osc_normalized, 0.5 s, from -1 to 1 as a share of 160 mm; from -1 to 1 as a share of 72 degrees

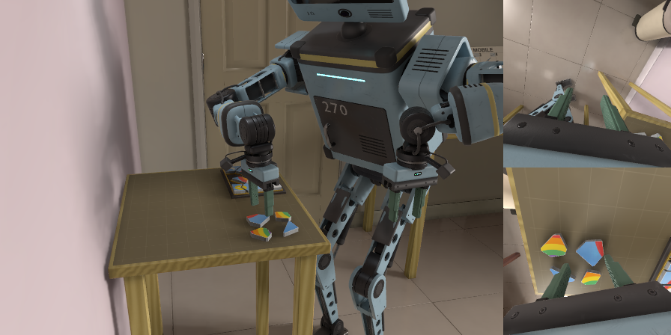R 494 24 52, -6 1 -100, -21 -98 0, 63. L 340 338 94, 0 0 -100, 91 -41 0, 52. Base. Camera 1185 766 542, -62 -70 -35, -75 66 -1

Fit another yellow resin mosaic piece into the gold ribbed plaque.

[0.259, 0.296, -0.091, -0.010, -0.040, 0.085, -0.15, 0.000, 0.000, 0.000, 0.000, 0.000, 0.000, 0.05, 0.000, 0.000, 0.000]
